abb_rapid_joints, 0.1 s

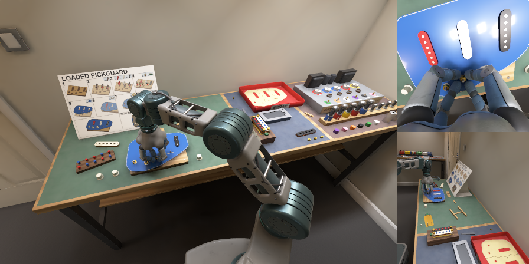R joints 31 -87 40 61 0 78 -169, 476 313 43, 0 0 -100, -71 -71 0, 19, tips 0 -19 157, 19 0 157, 0 19 157, -19 0 157. Torso joints 438. Base. Head -3 44. Camera 22 159 614, 72 -3 -69, -5 -100 0
MoveAbsJ [31.5,-86.9,40.2,61.3,-0.2,78.4,-169.4], vmax, fine, tool0;
g_MoveTo 19.3;
Set_thumb [0.0,-19.3,156.8];
Set_index [18.8,0.0,156.8];
Set_middle [0.0,19.0,156.8];
Set_ring [-19.0,0.0,156.9];
Set_torso [437.8];
Set_base [0.0,0.0,0.0];
Set_head [-2.7,44.0];

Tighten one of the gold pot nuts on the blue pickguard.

MoveAbsJ [31.5,-86.9,40.5,61.4,-0.4,78.1,-168.9], vmax, fine, tool0;
g_MoveTo 13.5;
Set_thumb [0.0,-16.2,157.8];
Set_index [15.8,0.0,157.8];
Set_middle [0.0,16.0,157.7];
Set_ring [-15.1,0.0,157.9];
Set_head [-2.6,44.0];
